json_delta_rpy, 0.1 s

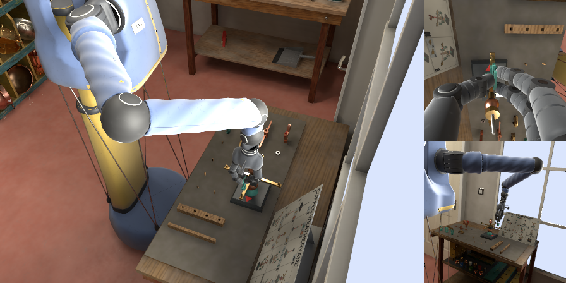R 668 -346 229, -9 7 -99, -99 13 9, 0, tips 0 -11 176, 15 10 178, -15 10 178. Base. Camera 887 -1278 1413, -24 65 -72, 95 32 -3

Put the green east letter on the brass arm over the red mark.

{"arm": {"position": {"x": -1.4, "y": -5.8, "z": -1.6}, "rotation": {"roll": 0.0, "pitch": 0.1, "yaw": 0.5}}}
